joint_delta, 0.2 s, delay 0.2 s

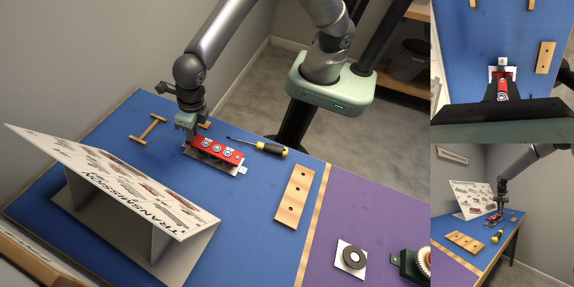R joints 42 45 24 83 -20 57 -111, 577 -270 930, 0 0 -100, -99 -13 0, 17. Torso joints 523. Camera 977 -17 1496, -56 -25 -79, -45 89 5

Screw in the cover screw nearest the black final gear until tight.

R506502508502495497455483
